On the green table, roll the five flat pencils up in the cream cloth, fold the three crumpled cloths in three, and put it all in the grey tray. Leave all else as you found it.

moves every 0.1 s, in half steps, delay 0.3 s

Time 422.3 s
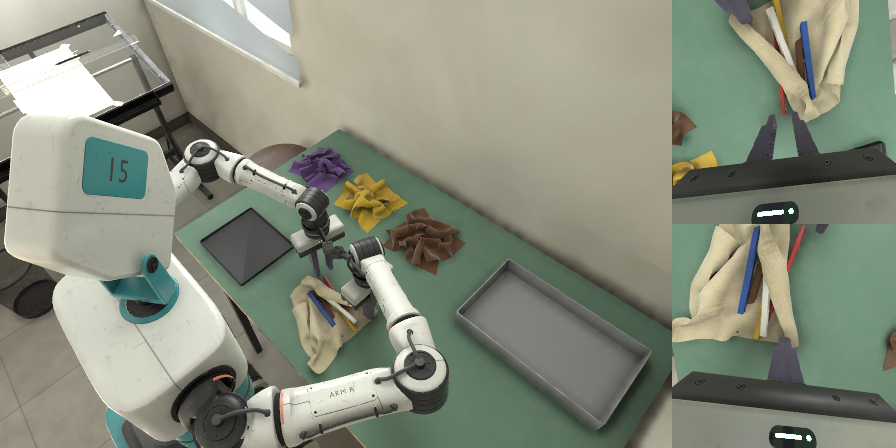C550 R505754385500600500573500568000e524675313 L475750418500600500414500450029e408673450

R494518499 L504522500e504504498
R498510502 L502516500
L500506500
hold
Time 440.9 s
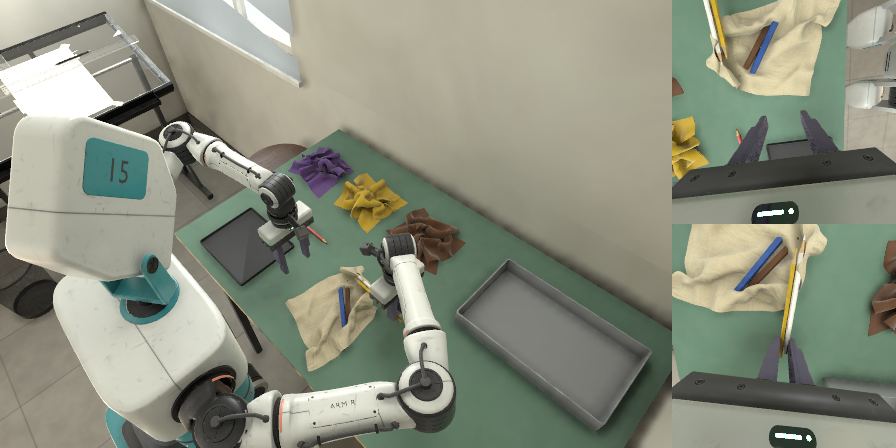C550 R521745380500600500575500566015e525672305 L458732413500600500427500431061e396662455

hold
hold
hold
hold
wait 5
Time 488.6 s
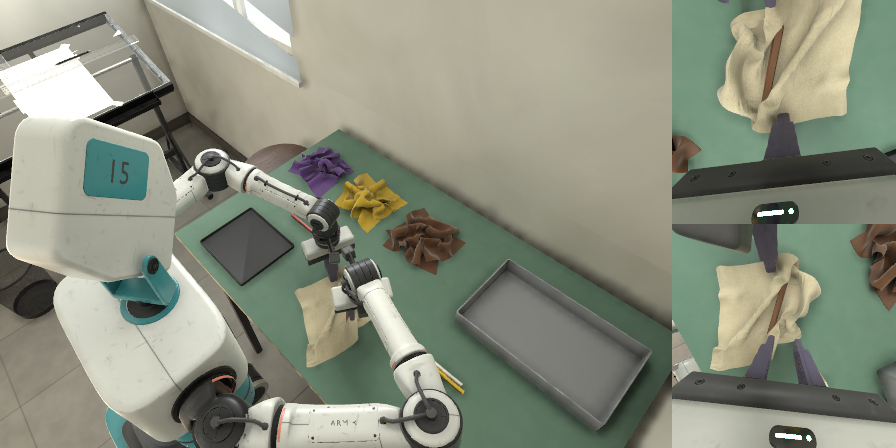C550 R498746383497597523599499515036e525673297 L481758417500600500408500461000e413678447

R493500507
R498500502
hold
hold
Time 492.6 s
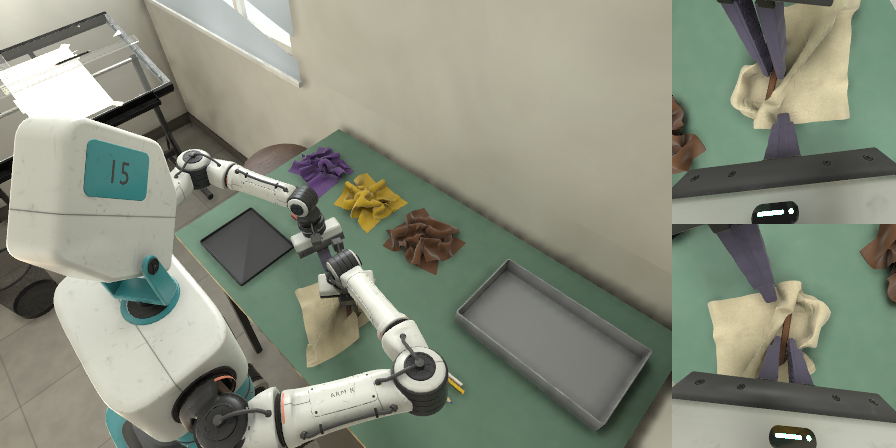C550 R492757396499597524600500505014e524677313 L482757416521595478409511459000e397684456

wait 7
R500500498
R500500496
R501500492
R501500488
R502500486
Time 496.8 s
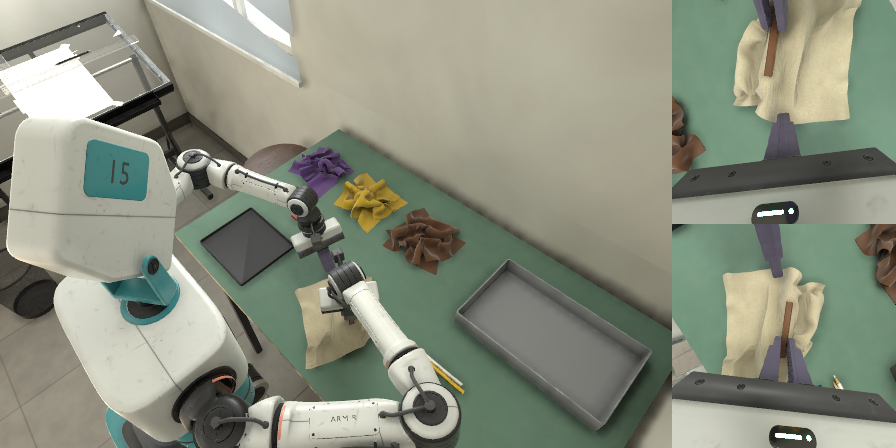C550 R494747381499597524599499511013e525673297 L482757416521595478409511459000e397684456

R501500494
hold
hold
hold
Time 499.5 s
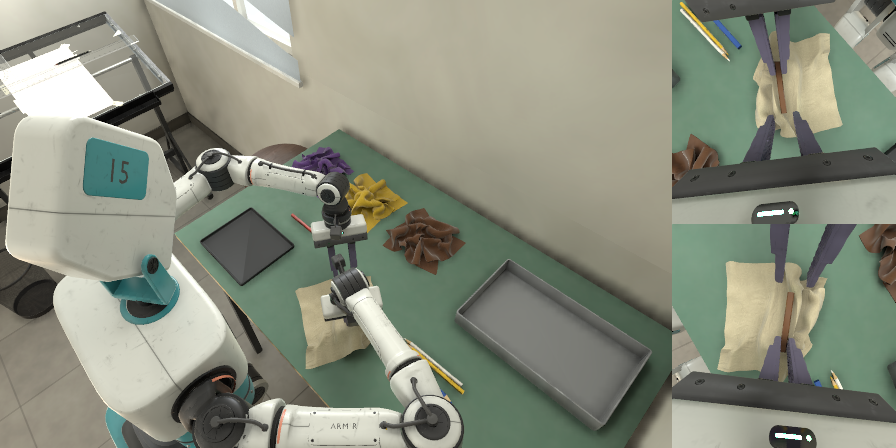C550 R495747378498597524599498515013e525673293 L491739403504596473401500484034e416675444

L501516494500500500497
L503524488
L502532484
L502534484
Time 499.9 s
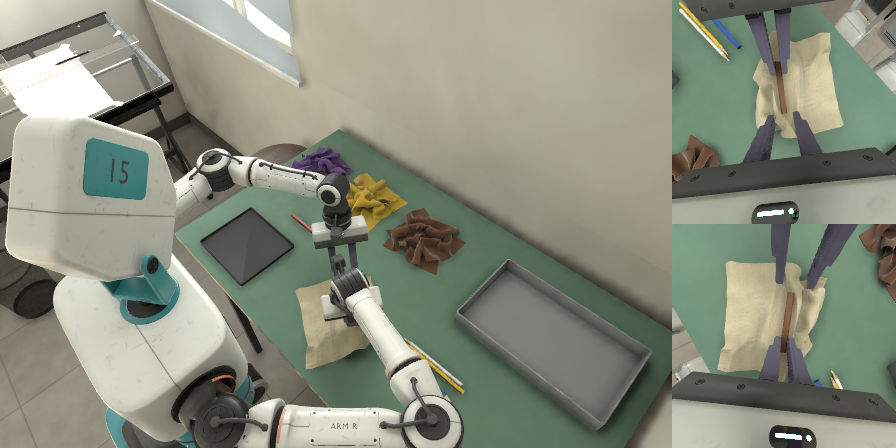C550 R495747378498597524599498515013e525673293 L491739403504596473401500484034e416675444

L504532483
L502528486
L501520492
hold
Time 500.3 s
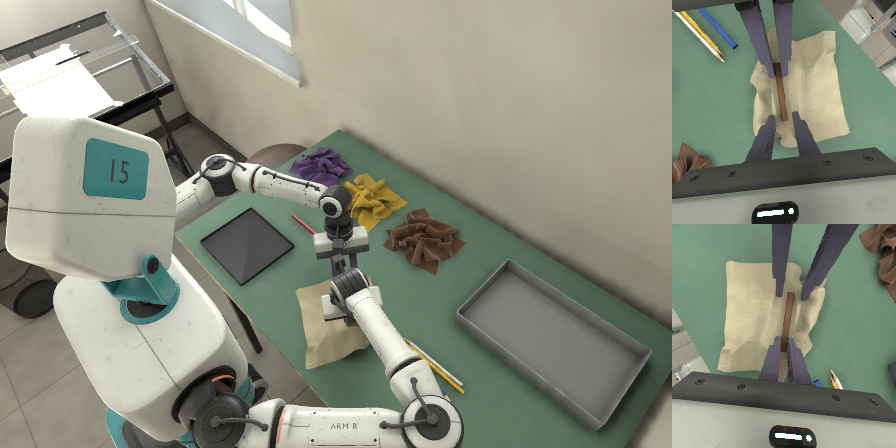C550 R495747378498597524599498515013e525673293 L492746399504596473401500484031e418679443

L500502498
hold
L500500500
L500500500500500500497
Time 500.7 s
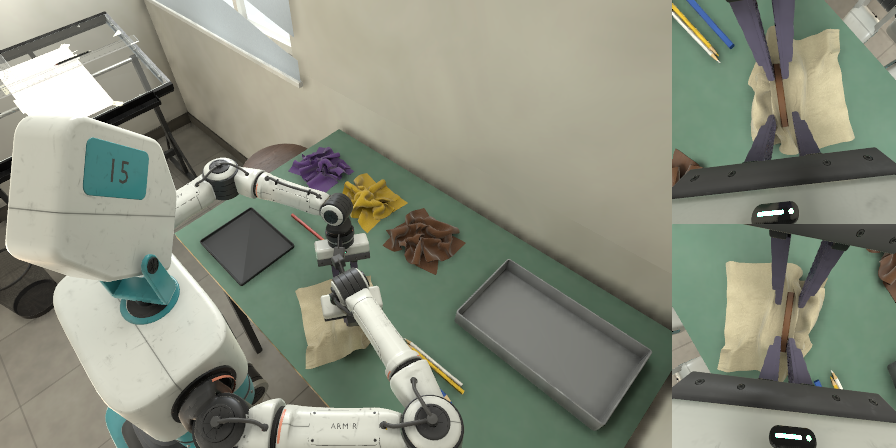C550 R495747378498597524599498515013e525673293 L492750397504596473401500484031e419681442

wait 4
L500500500500500500497
hold
L500500500500500500497
hold
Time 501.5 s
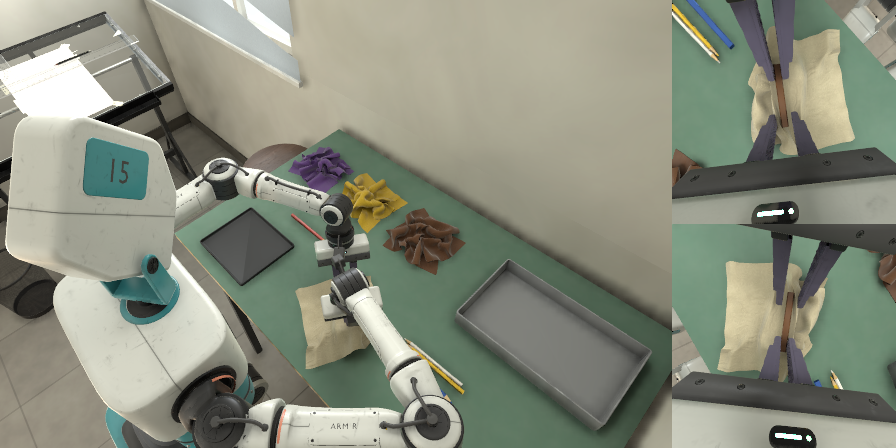C550 R495747378498597524599498515013e525673293 L492750397504596473401500484028e419681442

L500500500500500500497
hold
L500500500500500500497
hold
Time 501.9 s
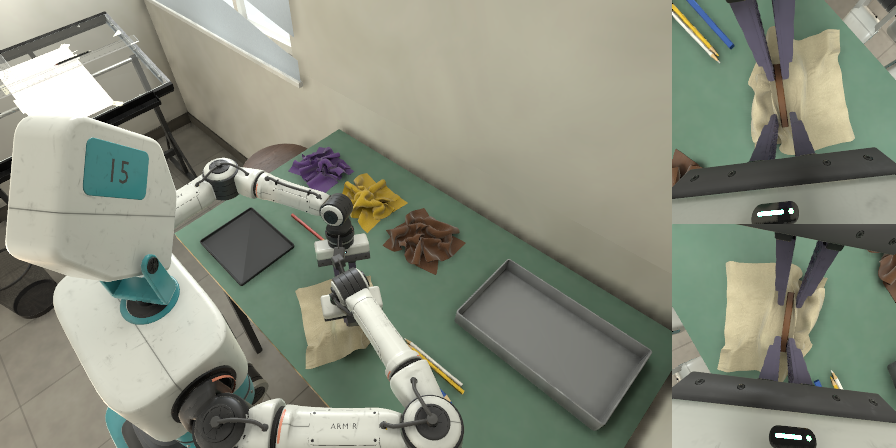C550 R495747378498597524599498515013e525673293 L492750397504596473401500484022e419681442

L500500500500500500497
hold
L500500500500500500497
hold
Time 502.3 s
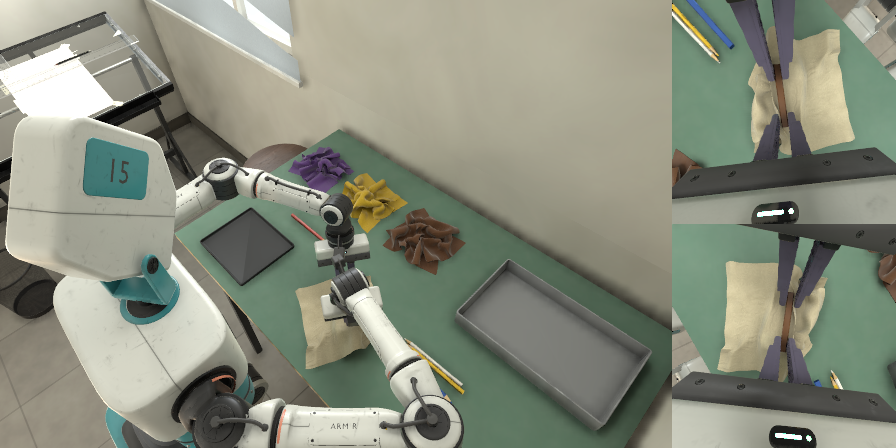C550 R495747378498597524599498515013e525673293 L492750397504596473401500484016e419681442

L498500500500500502497
L498500500500500502497
L498500500500498500497
hold
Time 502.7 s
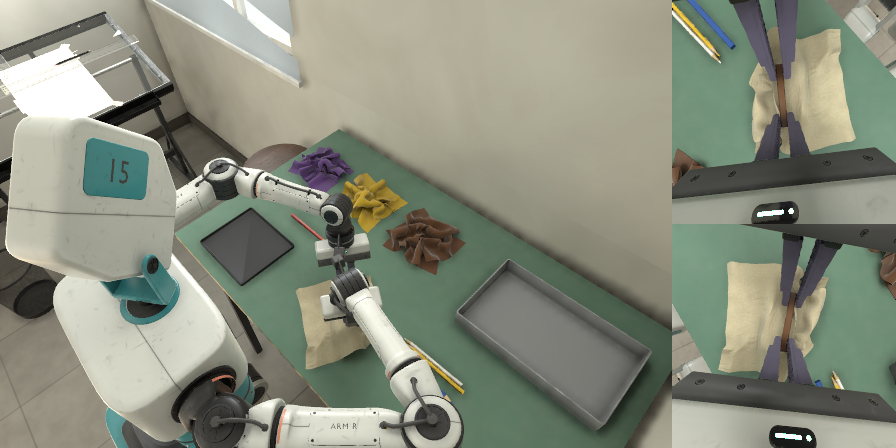C550 R494747378498597524599498515013e525673293 L492750397505596473401500484014e419681442

L498502500500500500497
hold
R502500500500500498513 L498500500500500502497
L498500500
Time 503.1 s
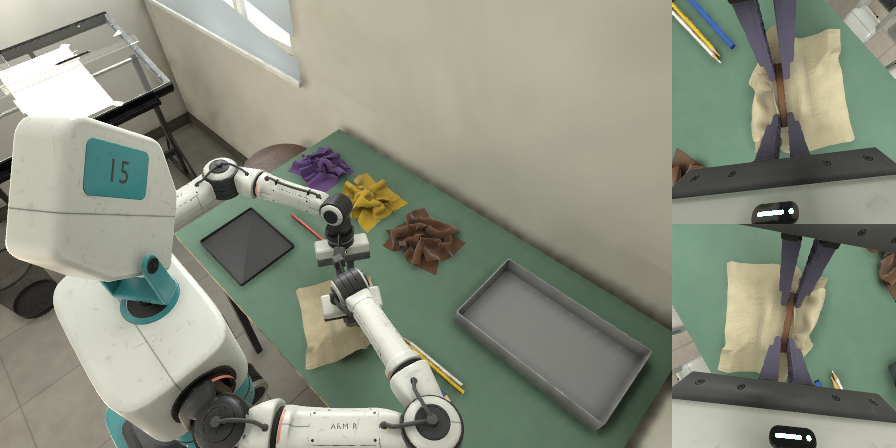C550 R495747378498597524599498515013e525673293 L492750397505596473401500484013e419681442

hold
hold
hold
hold
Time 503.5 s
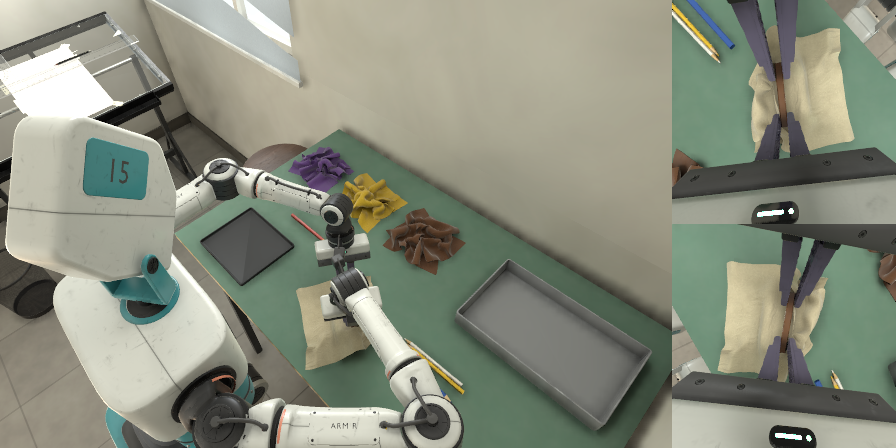C550 R495747378499597524599498515025e525673293 L492750397504596473401500484013e419681442

R498492498 L502500500500498500497
R500482496500498500500
R502474496
R499470494500498500500
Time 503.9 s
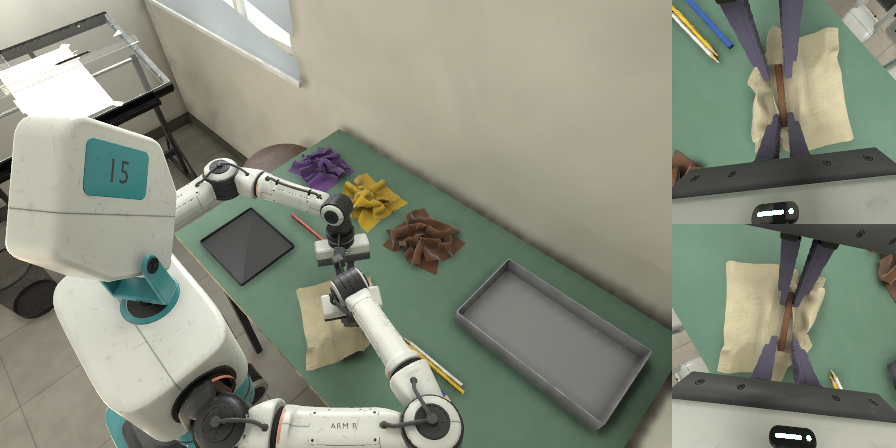C550 R495747378499597524599497515026e525673293 L492750397504596473401500484013e419681442

R499472492500496500500
R499480490500494500500
R497490488498492498500
R492500485498488498500e499490490
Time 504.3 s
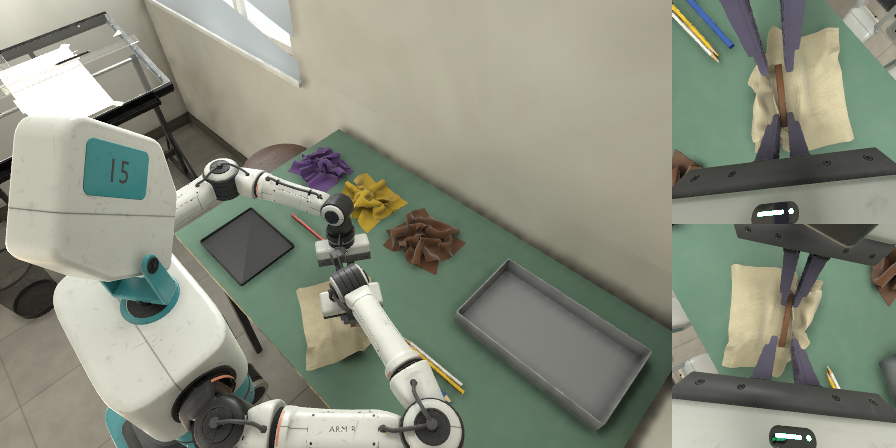C550 R495742377499597524599497516026e525671291 L492750397504596473401499484013e419681442

R485504480498482500500e498496486
R481506474496478500497
R476508471496474502500
R474510469496472502500
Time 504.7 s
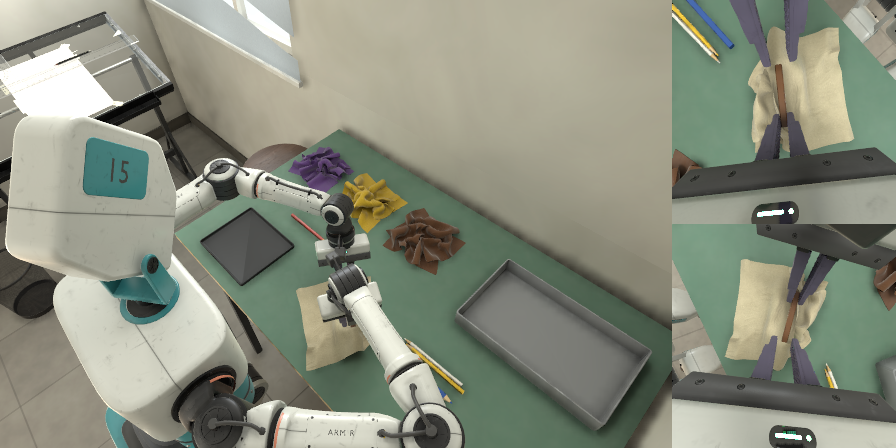C550 R494739374498597523597497523026e524669289 L492750397504596473401499484013e419681442

R474510469496472502500
R474508471496472502500
R477506473496476502500
R479506476498478502500
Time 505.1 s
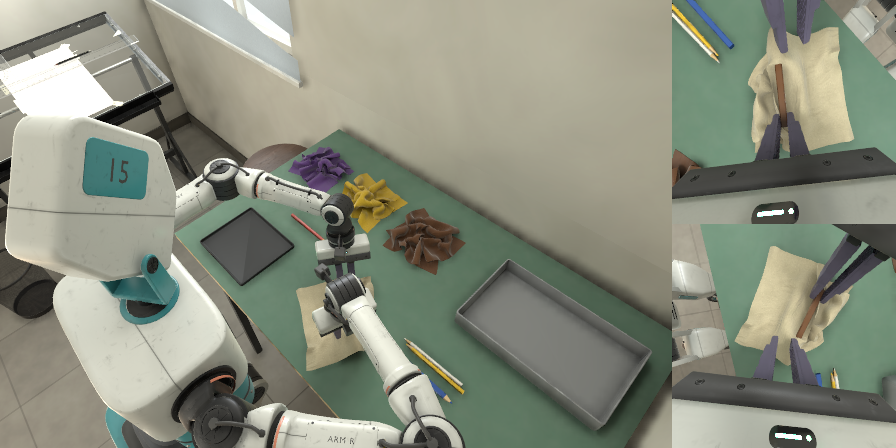C550 R488741367492598520590498544023e524671285 L492750397504596473401500484013e419681442

R484506484498484502497
R491504489498490502497
R495502495498496502497
hold
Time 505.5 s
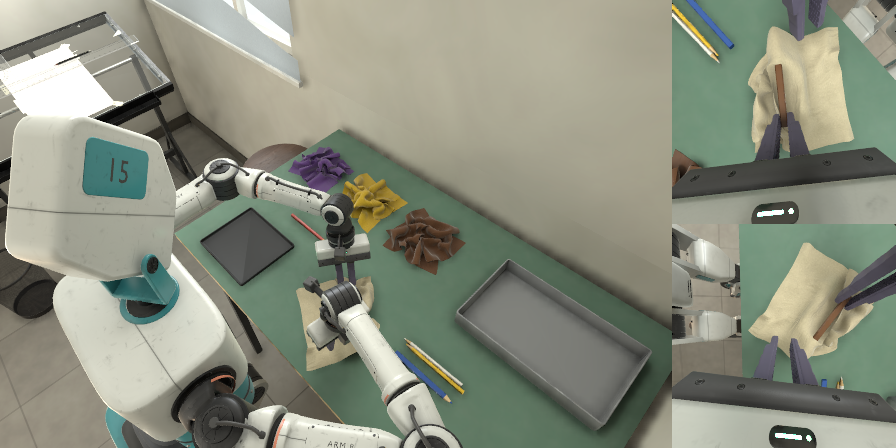C550 R483743361487598516580501560023e524672283 L492750397504596473401500484013e419681442

R500500500500500500500
hold
hold
hold
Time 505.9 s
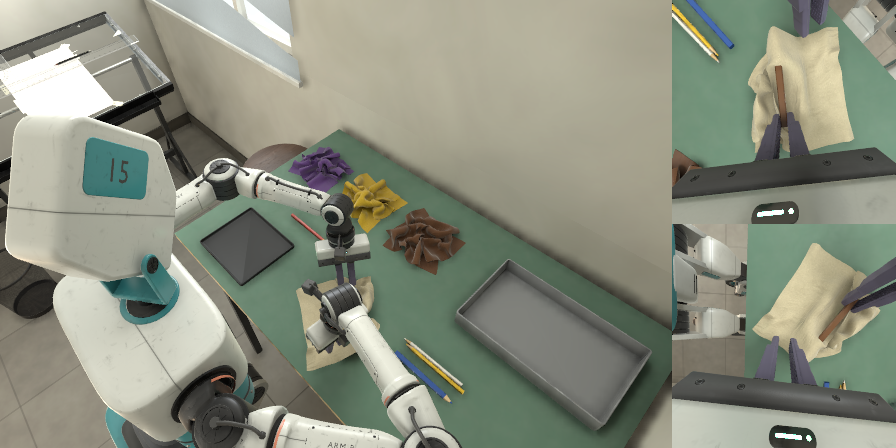C550 R482743360486598515579502562020e524672282 L492750397504596473401500484013e419681442

hold
R494504499498506498504
R485508494496512498511
R475514491492520497500
R468520488489528495518e505492542
R464524486487532495500e502490554
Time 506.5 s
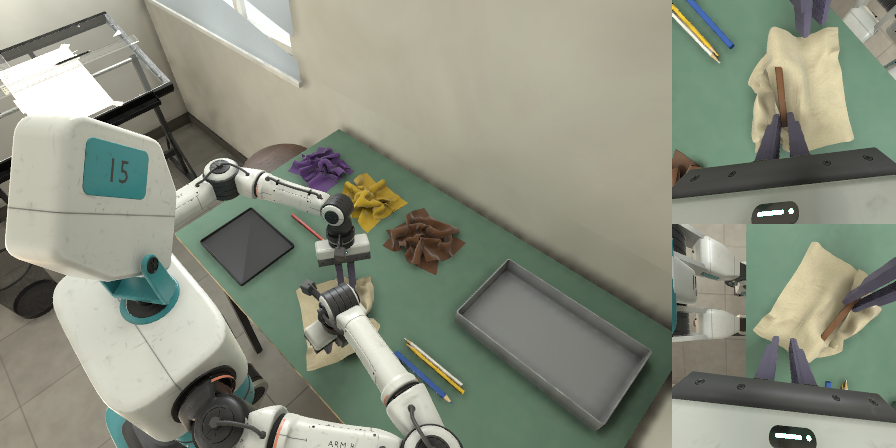C550 R481744360487598514580502559020e524672283 L492750397504596473401500484013e419681442

R464524488487532495503
R473524489489530495500
R479522490491526495500
R487522493493522495500
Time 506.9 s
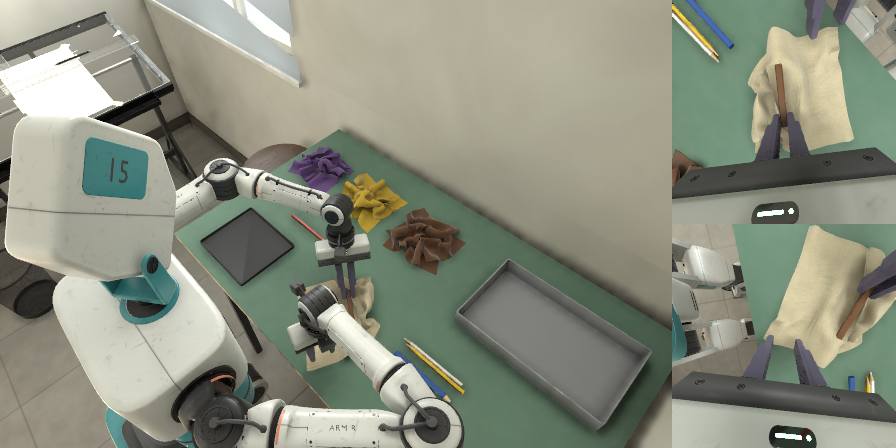C550 R474748357493599508591504541042e525671291 L492750397504596473401499484013e419681442

R494522499495518495500
R496522500496516497500
R498522498496514498500
R500518498498510498500
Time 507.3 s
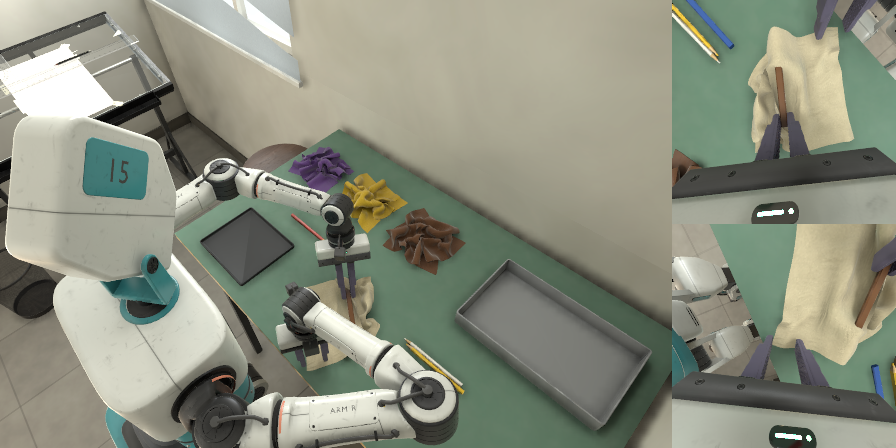C550 R470753356498600503597501522042e525672301 L492750397504596473401500484013e419681442

R498512500498506498500
R498506500
hold
R500502500
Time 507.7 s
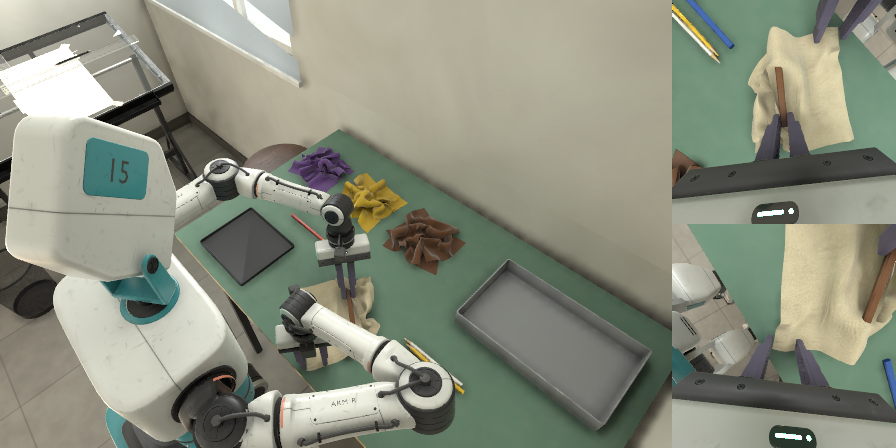C550 R470758355500600500599500513042e525674306 L492750397504596473401500484013e419681442

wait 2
R502502500500500500496
R504502500
R504502502500500502495
R506502501
R506502501
R506502501500500500495
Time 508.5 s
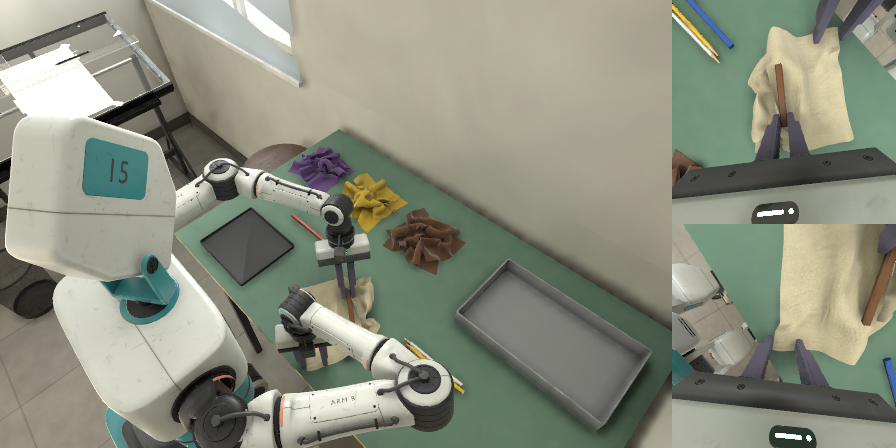C550 R470758355501600500599499512042e525675307 L492750397504596473401500484013e419681442

hold
R506502499500500500495
R506502499
R506502499500498500495
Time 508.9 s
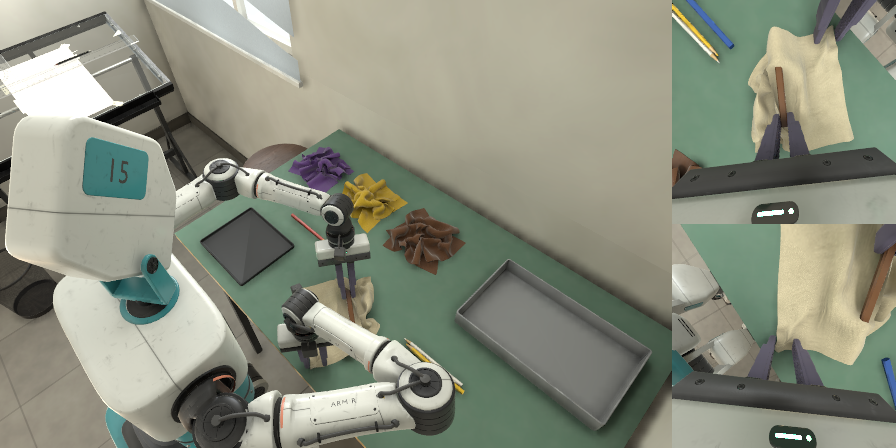C550 R471758356500600500599500512031e525675306 L492750397504596473401500484013e419681442

R506502501
R506502501500500500495
R506502501
R506502499500500500496
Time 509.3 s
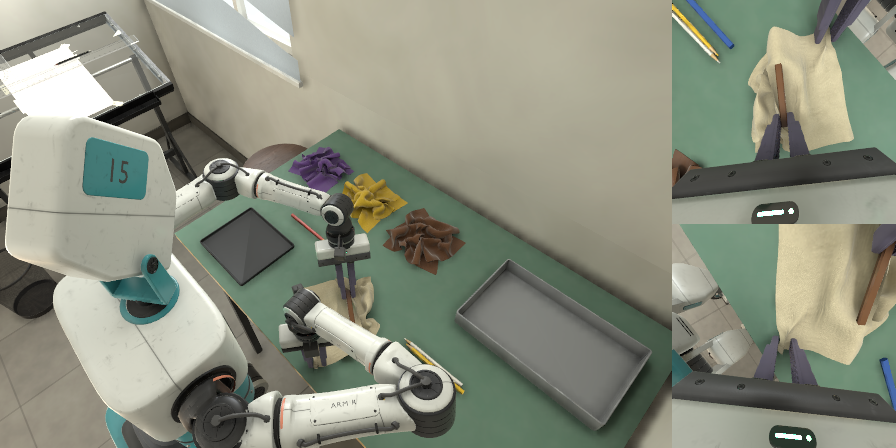C550 R472758356500600500599500513021e525675305 L492750397504596473401500484013e419681442

R506502499
R506502499500500500497
R508502501
R510502501500500500497
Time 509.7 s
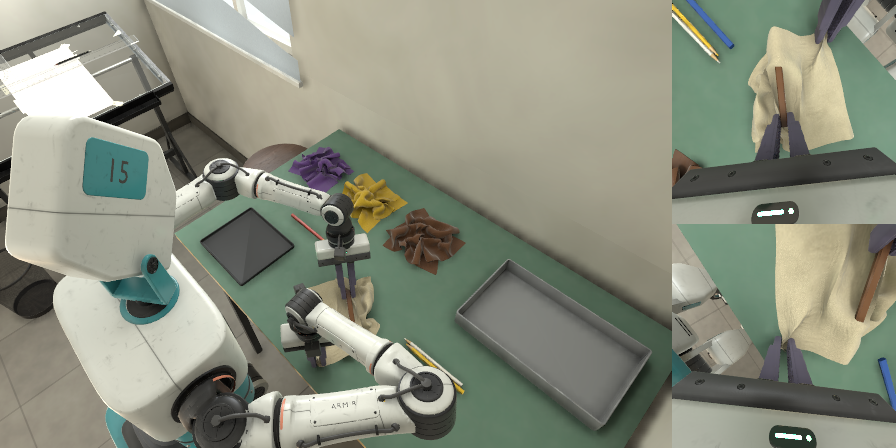C550 R473758356500600500599500513012e525675304 L492750397504596473401500484013e419681442

R508502501
R504502500500500500497
hold
hold
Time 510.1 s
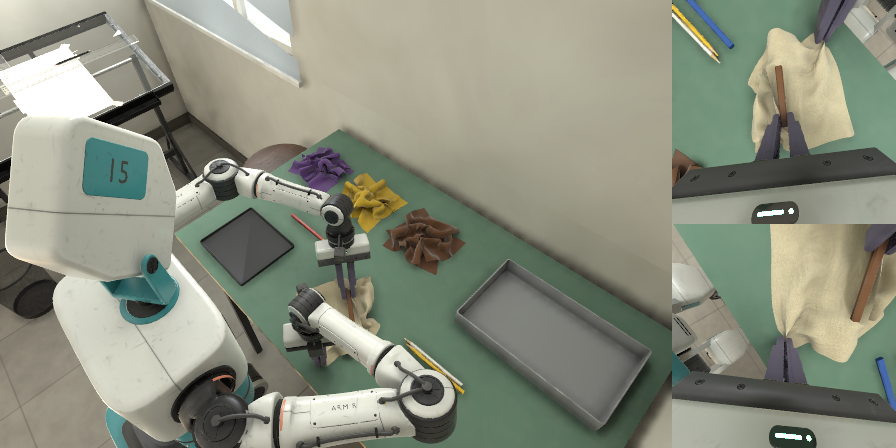C550 R474758356500600500599500512003e525675303 L492750397504596473401500484013e419681442

R502502500500500498505
hold
hold
hold
hold
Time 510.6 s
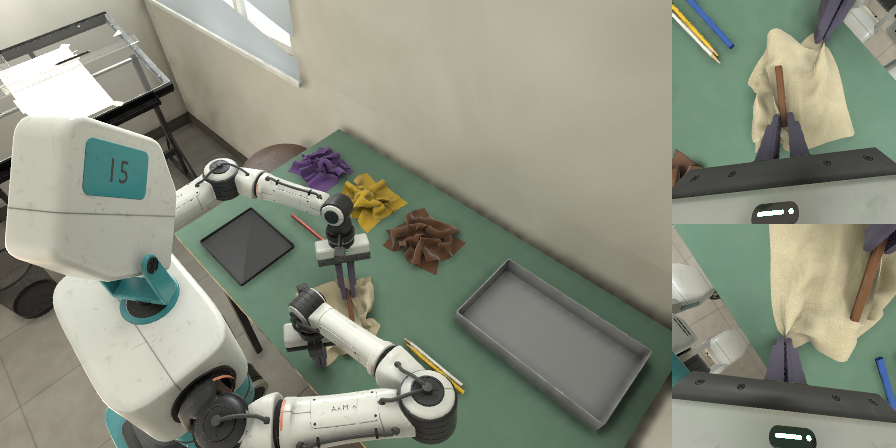C550 R474758356500600500599500512002e525675303 L492750397504596473401500484013e419681442

hold
L504498502502502500500
L508496503504508500500
L515492506504512498500
L519488508506514497500
L519488510508516499500
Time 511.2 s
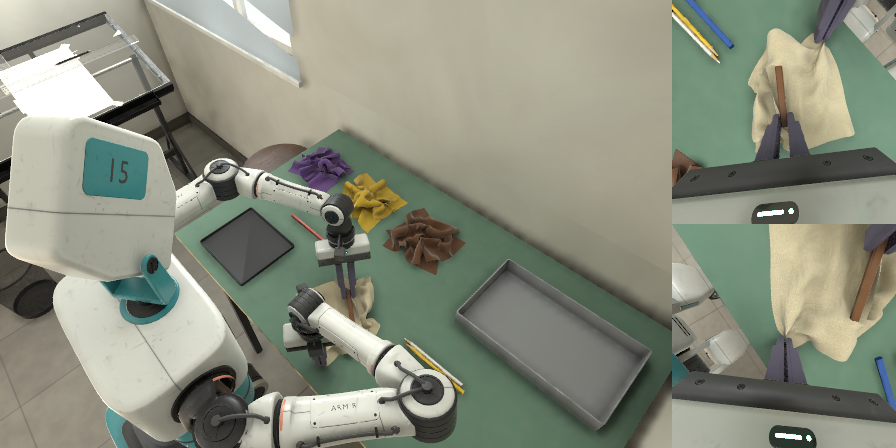C550 R474758356500600500599500512003e525675303 L492750398504596473401500485013e419681442

L518488512508514501500
L514486514508510501500
L512484519510506499500
L513484523512506499500e510474487
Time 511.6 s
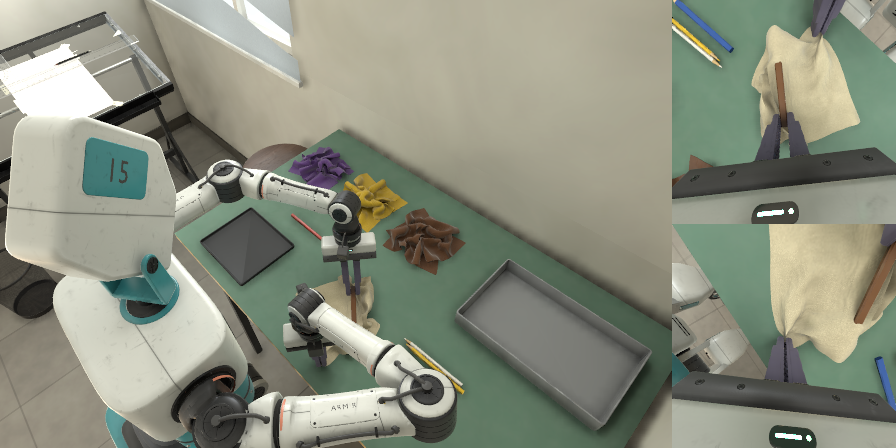C550 R474758356500600500599500512003e525675303 L496748399502597477400501497013e423680438

L511482527512506499500e509476489
R502502500 L510478529512506499500e507482491
L508478533514504498500e503480494
L506478536516504498500
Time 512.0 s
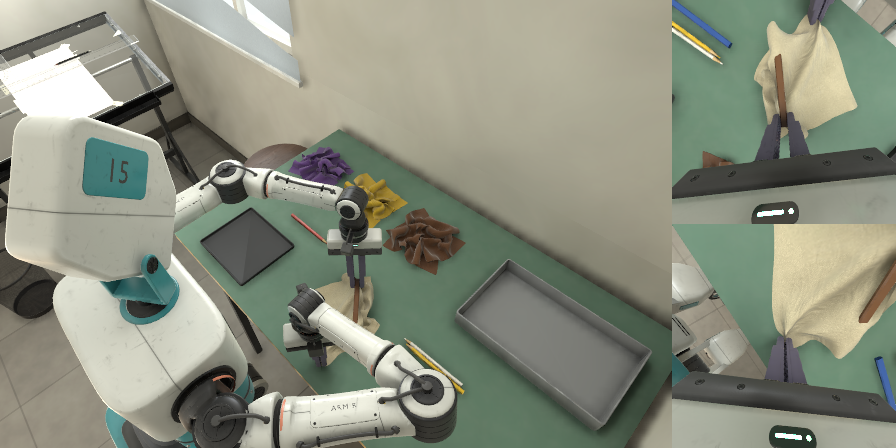C550 R474758356500600500599500512003e525674303 L498745402500599483400501504013e426676434

L506478536516504496500
L506478537516502496500
L504478536516502496497
L503480528514504498500
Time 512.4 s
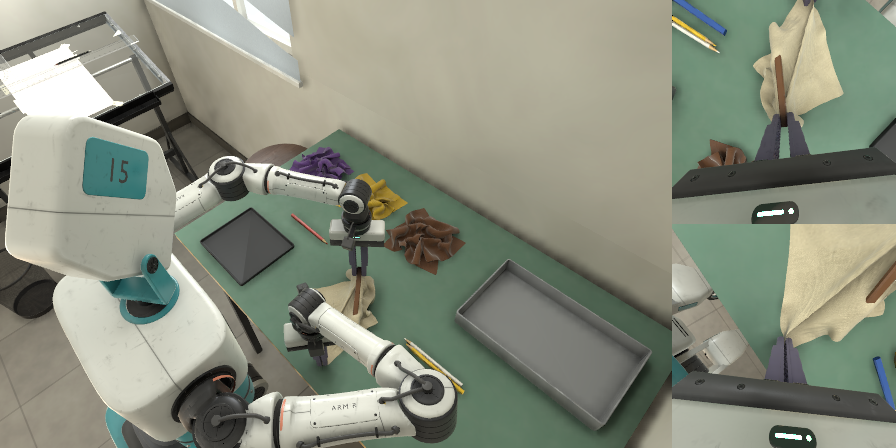C550 R475758356501600501599499512003e525674303 L500740410500600494401500510013e427671432

L501482528512504499497
L501486524510502499500
L500488520508502499500
L502492514506502499500
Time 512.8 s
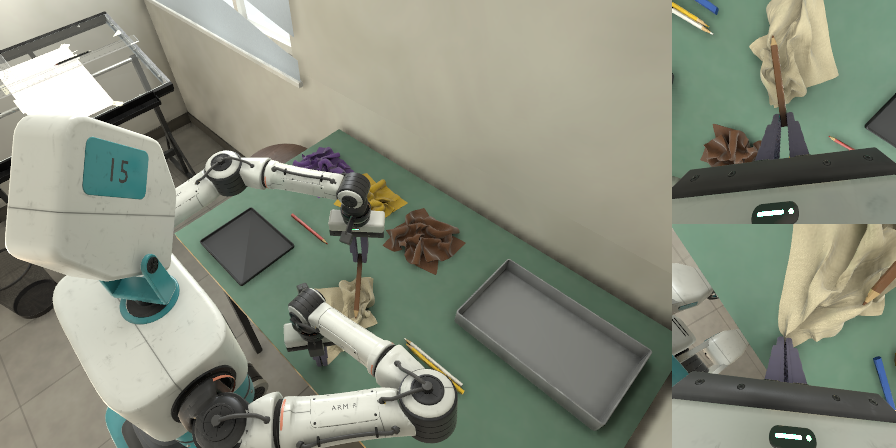C550 R475758356501600500599499512003e525674303 L501735417502600505401501513013e427667432

L501494508
L500498504502500500500
hold
hold
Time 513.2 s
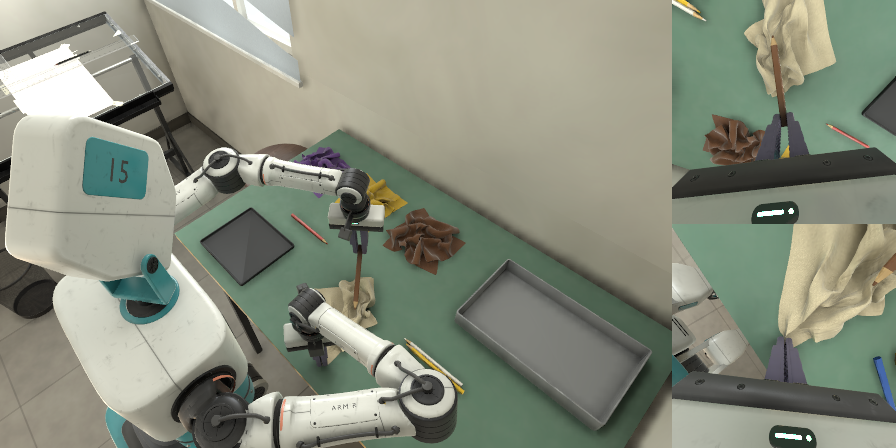C550 R475758356501600500599499512003e525674303 L501732421503599511401501514012e426666432

hold
L493500507498498500500
L484500516496492498500
L469500528491486495500
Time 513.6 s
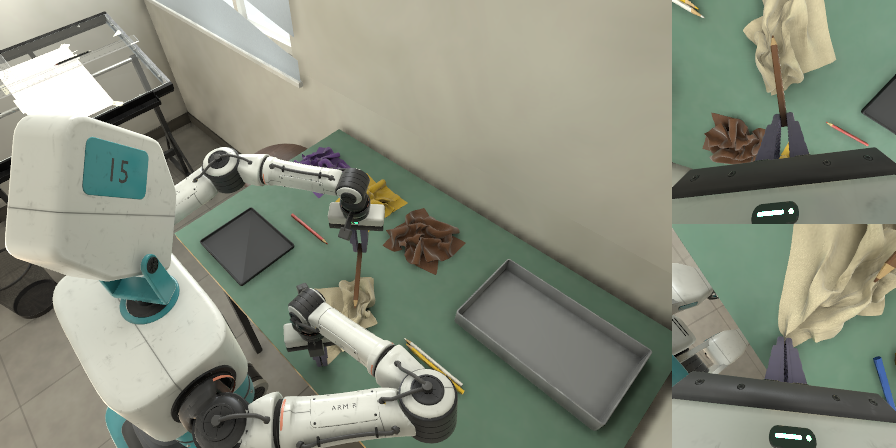C550 R475758356501600500599499512003e525674303 L501732422503599512401501515012e426665432

L458500537487480495500e450498552
L447500549485476496500e436498558
L444500555483472494500e427504561
L438500558483470496500
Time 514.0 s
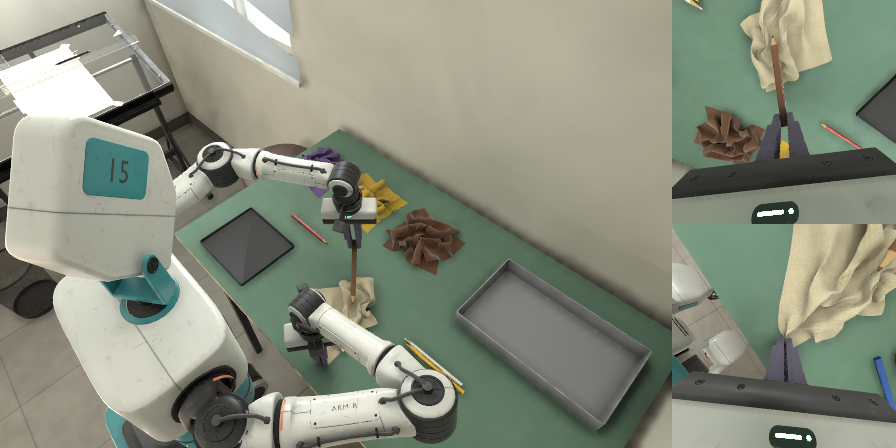C550 R475758356501600500599499512003e525674303 L496732427505600508400504507012e422666438

L438500556483472496500
L442500551483474496500
L443502549486474498500
L447506545488476499500
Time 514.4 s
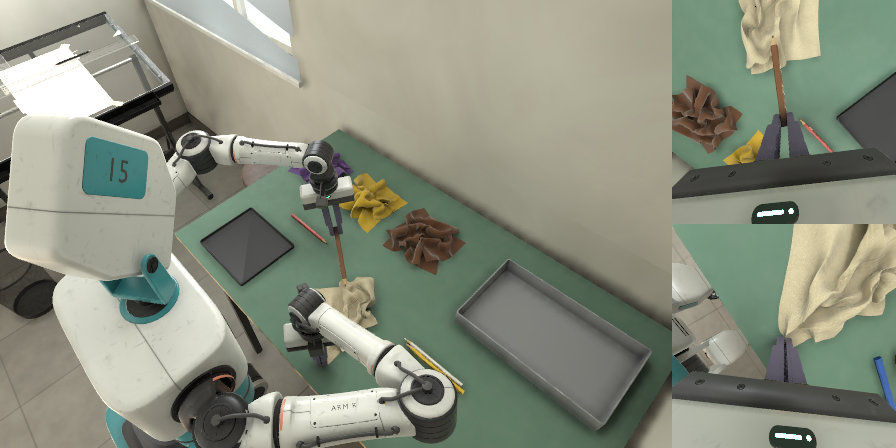C550 R475758356501600500599499512003e525674303 L485732438508600499401508487012e406666451

L449508542490478497500e438508521
L447514543490478497500e434506518
L445520543488476499500
L442526541488476499500
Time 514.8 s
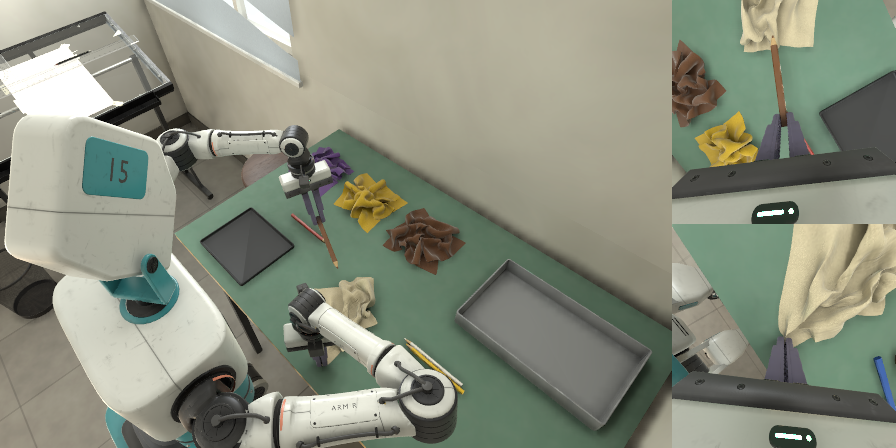C550 R475758356501600500599499512003e525674303 L471732449513599489407508465012e390670459

L444530539490478499500
L446532539490480499500
L450534534490482499500
L455534530490482499500
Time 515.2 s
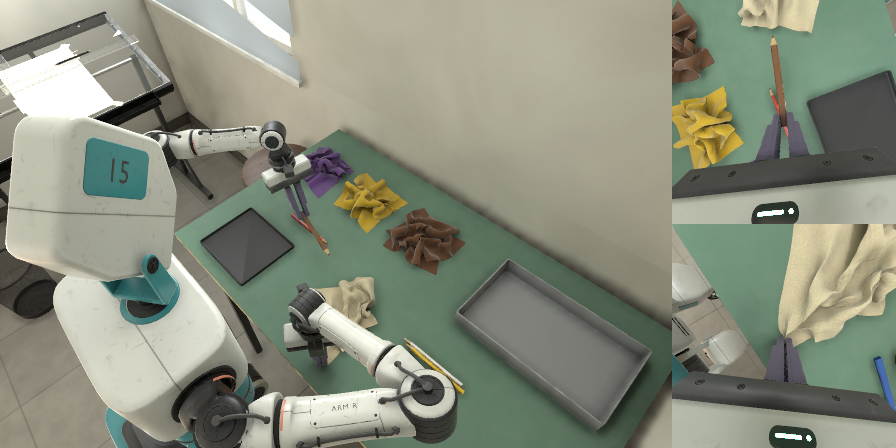C550 R475758356501600500599499512003e525674303 L459737459517597483415506448012e374673462

L461532525492484499500
L470530522496490500500
L480528515498494500500
L487528510498496500500
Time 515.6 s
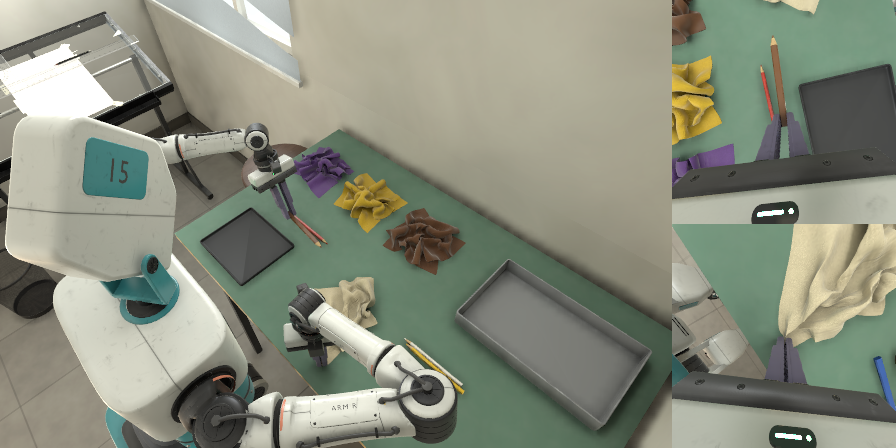C550 R475758356501600500599499512003e525674303 L448745466520595478423502436012e362678463

L493528507498496500500e498504500
L497528504e500502500
L496526502
L496522500
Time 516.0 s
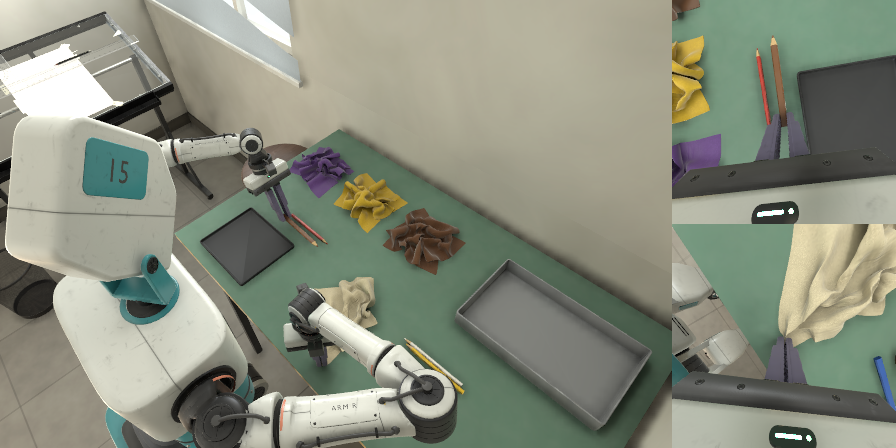C550 R475758356501600500599499512003e525674303 L444751469522595477426501432012e358681463

L498514502
L500506502
L500502500500498502500
hold
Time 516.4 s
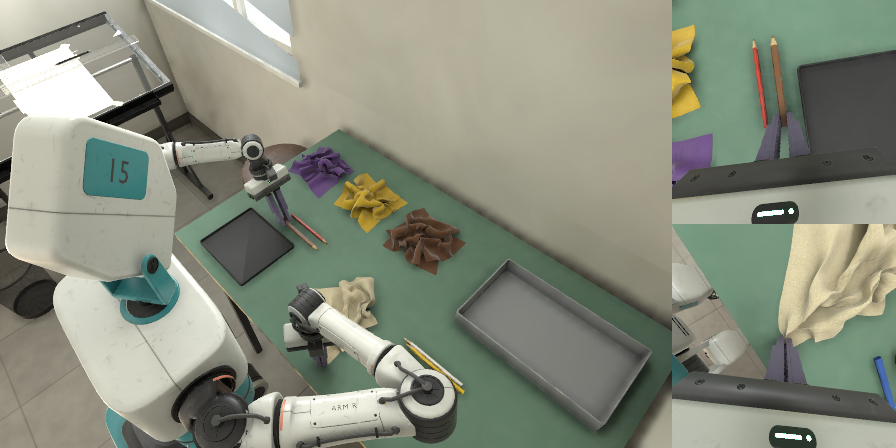C550 R475758356501600500599499512003e525674303 L443756470522595477427500432012e358682462

hold
L500500500500500498510
hold
L500500500500500500500
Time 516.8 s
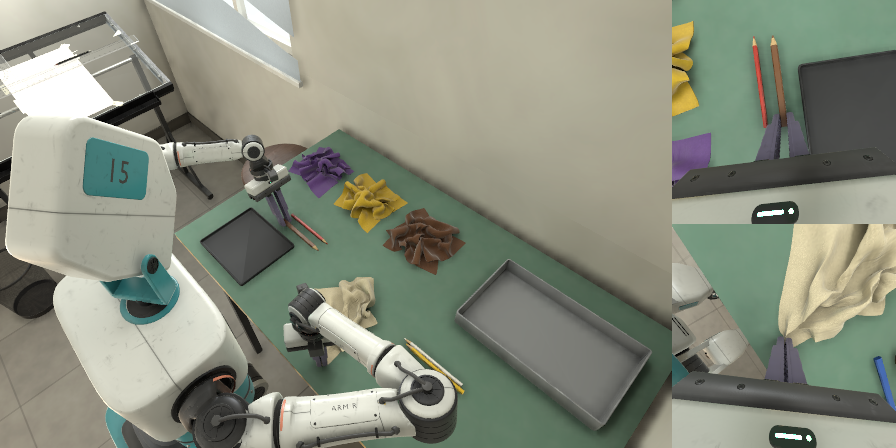C550 R475758356501600500599499512003e525674303 L443757470521595477427500431012e358682462

hold
hold
hold
L500488500
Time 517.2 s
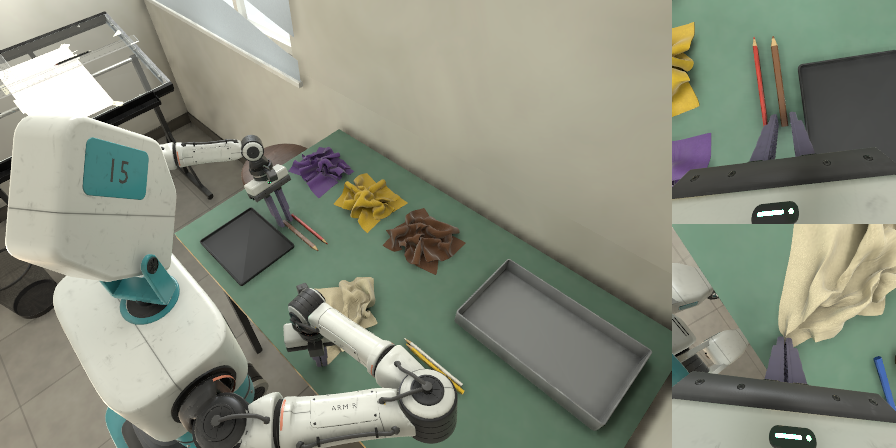C550 R475758356501600500599499512003e525674303 L443757470522595477427500431022e358682462

L500476500502500502500
L500470500
L500468498502500502500
L503476492502502502500
L506484481504504503503
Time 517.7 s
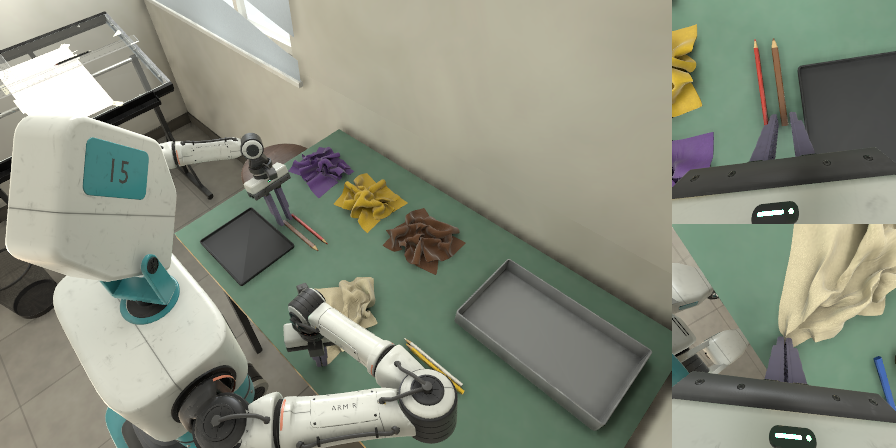C550 R475758356501600500599499512003e525674303 L443754470521595478427500431022e358681462

L510488467506508503500
L514488452506512503505
L519488437509514505500e522486501
L521490425511516505504e534484502
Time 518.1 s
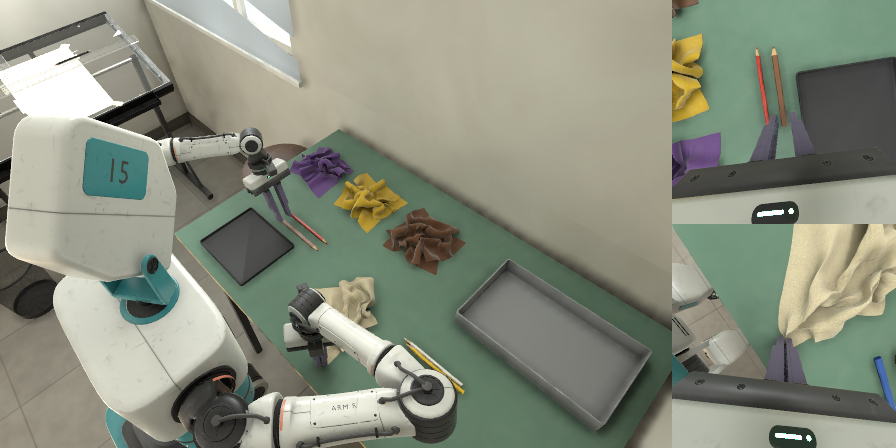C550 R475758356501600500599499512003e525674303 L444749468519596480426501432022e358679463

L524492417511518505500e542486501
L526492412509518505503e552484498
Re498500502 L527492408509520507500
L527492406511520507504e570488494
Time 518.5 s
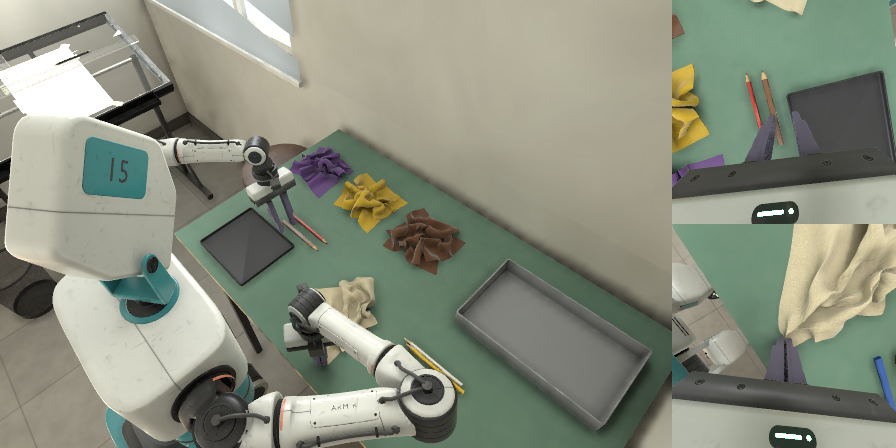C550 R475758356501600500599499512003e525674303 L448746454514598485420503440031e363676463

L529492408511520505500e575492489
L526498410507520505503e578490483
L526496414507518507500e578486479
L523496423507518505500e575484473
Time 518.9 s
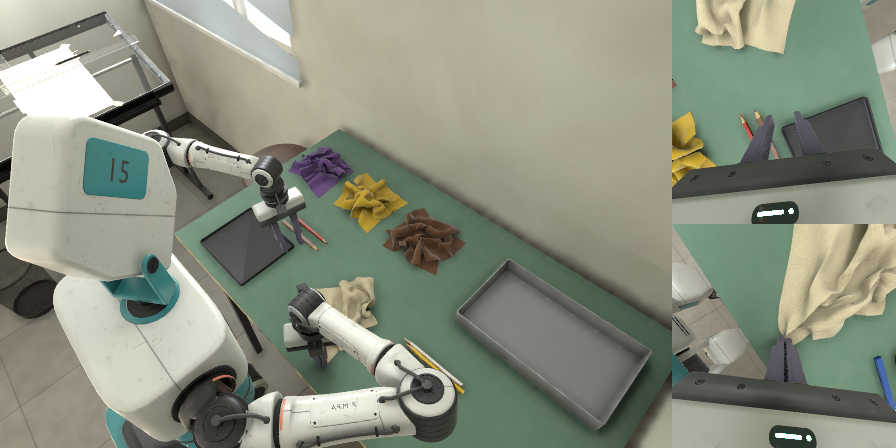C550 R475758356501600500599499512003e525674303 L454744434508599492412504453038e377672462

L518496433505516505500e563492474
L516496446502512504503e555494473
L514498462502508502500
L507500477502504502500
